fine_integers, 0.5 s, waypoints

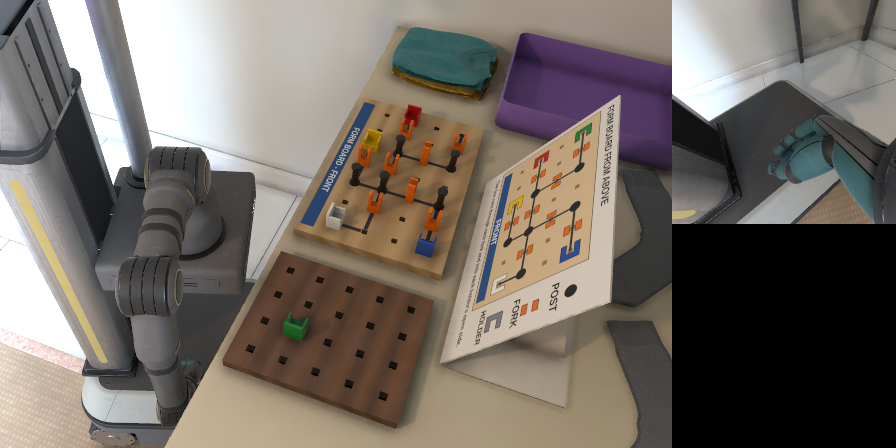R 14 -162 373, -70 42 -58, 70 59 -41, 10, tips 12 28 105, 18 51 105, 3 51 105. Base. Camera 304 -762 1573, 4 65 -76, 100 0 6
1388,-16174,37343,-11140,-18845,-153,1024,1240,2786,10478,1775,5069,10519,342,5071,10511,0,0,0

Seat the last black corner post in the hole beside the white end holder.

6057,-14052,33071,-8177,-24111,-2556,1036,1249,2760,10483,1772,5116,10561,345,5106,10533,-10,-3,-1
